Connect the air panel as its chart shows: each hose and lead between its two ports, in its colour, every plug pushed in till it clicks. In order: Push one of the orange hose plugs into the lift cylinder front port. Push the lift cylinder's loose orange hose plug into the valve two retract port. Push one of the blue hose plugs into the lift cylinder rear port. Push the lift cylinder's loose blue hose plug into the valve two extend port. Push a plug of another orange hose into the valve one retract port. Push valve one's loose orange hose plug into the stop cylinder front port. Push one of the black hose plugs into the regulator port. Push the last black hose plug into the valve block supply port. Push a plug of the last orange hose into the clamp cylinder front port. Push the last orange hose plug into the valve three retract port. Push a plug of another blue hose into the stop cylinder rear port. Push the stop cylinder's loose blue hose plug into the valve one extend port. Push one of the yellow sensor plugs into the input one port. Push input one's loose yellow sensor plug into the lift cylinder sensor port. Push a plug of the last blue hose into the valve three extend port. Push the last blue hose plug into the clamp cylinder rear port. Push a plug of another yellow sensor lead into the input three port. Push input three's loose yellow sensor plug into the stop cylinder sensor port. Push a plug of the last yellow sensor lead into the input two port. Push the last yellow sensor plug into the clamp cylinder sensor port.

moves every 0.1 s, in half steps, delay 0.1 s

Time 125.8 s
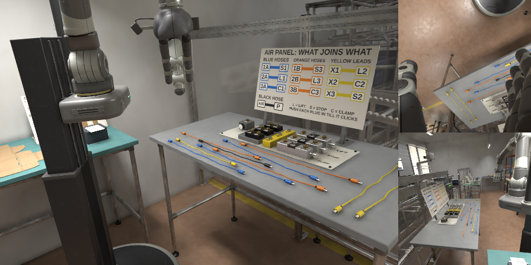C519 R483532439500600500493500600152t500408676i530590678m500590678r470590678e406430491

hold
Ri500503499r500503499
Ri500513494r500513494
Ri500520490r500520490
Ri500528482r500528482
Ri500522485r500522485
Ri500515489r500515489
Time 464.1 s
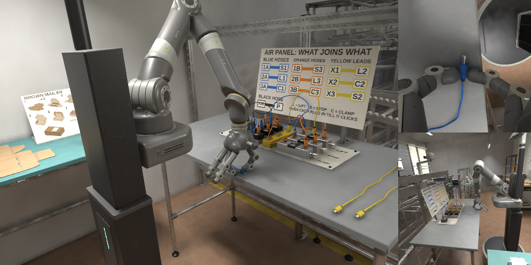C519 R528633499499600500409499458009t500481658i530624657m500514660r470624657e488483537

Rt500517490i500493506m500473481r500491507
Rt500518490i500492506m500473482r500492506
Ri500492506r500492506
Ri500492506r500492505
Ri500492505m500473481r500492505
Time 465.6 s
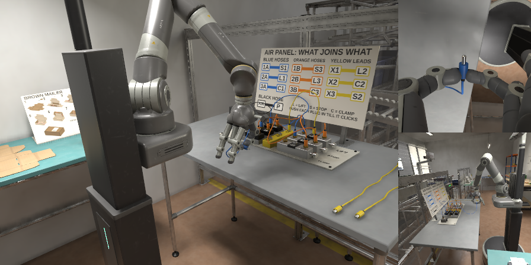C519 R532606499495600504427499431005t500483657i530598675m500511659r470599675e471467524

R531410504504454509500e490478463
R548430507503454508500e516500495
R568460511503456508500e552518519
R582482513503458510500e579530526
R594494515503458510500e592540526
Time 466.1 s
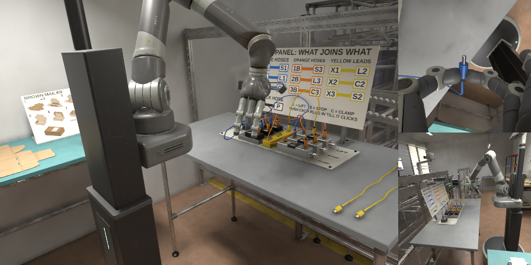C519 R543585501487599504463499407005t500483657i530595676m500511659r470599675e472463517

R599498516503456508500e594548525
R600500518503456508500
R598506517502454509500
R591518515500454507500
R574536512500456507500
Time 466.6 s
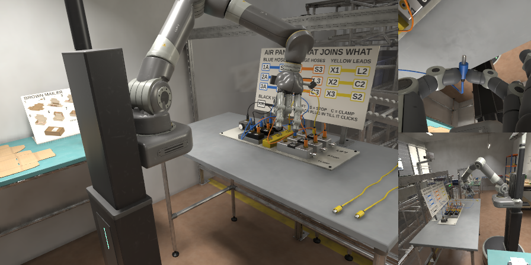C519 R570585505476597498505499400005t500483657i530595676m500511659r470599675e498477523

R548564511500456507500
R529588508499456506500
R520598507496456505500
R516596505496460505500
R514590505497470502500
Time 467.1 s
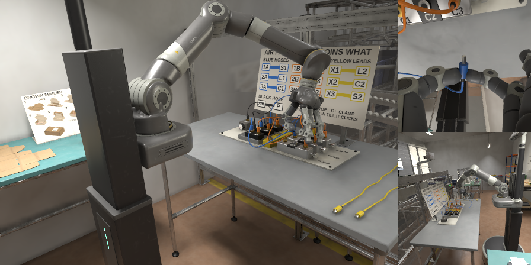C519 R583603507472595485547500412005t500483657i530595676m500511659r470599675e514495528

R512578506497480500500
R512562509499490498500
R510548510
R508528507
R506512505
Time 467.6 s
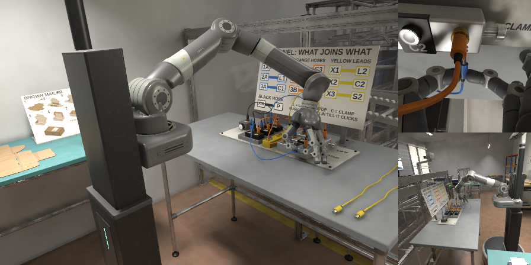C519 R586623509472594479561500421005t500483657i530595676m500511659r470599675e521508532

R506500505504500495500
R506492505507500492500
R508486507507500490500
R510482510509500486500
R514478512512500483500
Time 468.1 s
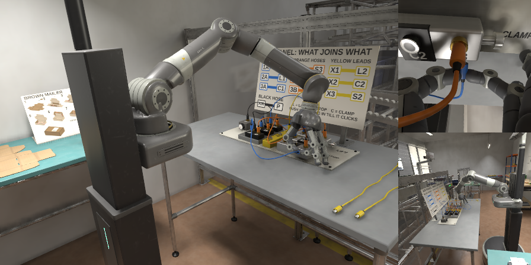C519 R588624510477596482561500421005t500483657i530595676m500511659r470599675e520507532

R517476512514500482500
R519478516514500482500m500471478
R518482517514500482500e480470497
R516486515512502483500
R514490512511502484500
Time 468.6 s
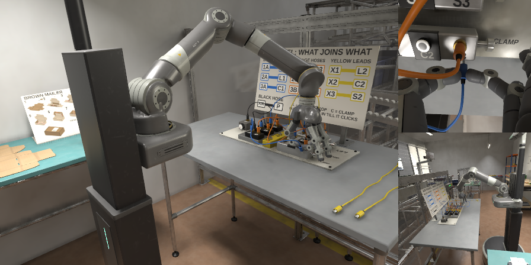C519 R592619513492599494561500421006t500483658i530595676m500512661r470599675e515498531

R510492507509500488500
R506488505505500494500
R504476505503504498500
R502458506500510500500
R499432508498524501500
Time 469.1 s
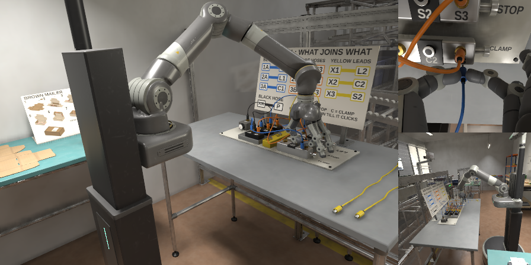C519 R594616515500600500560500420006t500482658i530595676m500512660r470599675e512493529

R494416509498540504500
R494408509498552507500
R497408512497560510500
R495408514497562510500
R493410518499562508500
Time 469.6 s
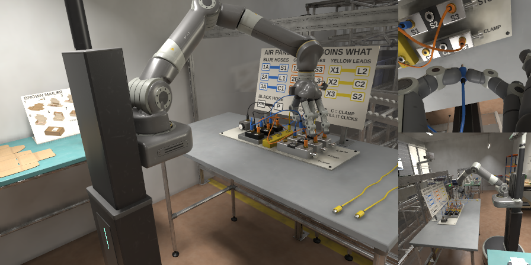C519 R593593517496600499524500403006t500482658i530595676m500512660r470599675e505486528

R488422527502560509500
R483440540503560510500
R473468558503562510500
R469496566503562510500
R473528558504560509500
